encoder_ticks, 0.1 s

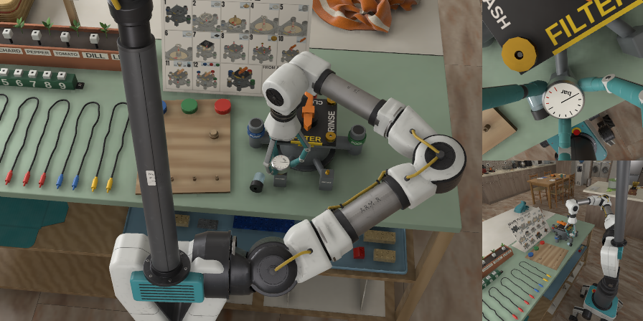R joints 138 62 -112 118 -72 90 28, 460 -225 91, 1 0 -100, -90 -43 -1, 40, tips 0 -25 199, 25 12 199, -21 16 199. Torso joints 176. Base. Camera -455 -190 1411, 57 4 -82, 4 -100 -2
3622,2750,774,3387,1225,3078,2361,40,0,-25,199,25,12,199,-21,16,199,176,0,0,2048

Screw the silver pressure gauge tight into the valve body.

3617,2751,779,3387,1223,3078,2325,25,0,-7,194,-3,3,190,0,-4,190,176,0,0,2048
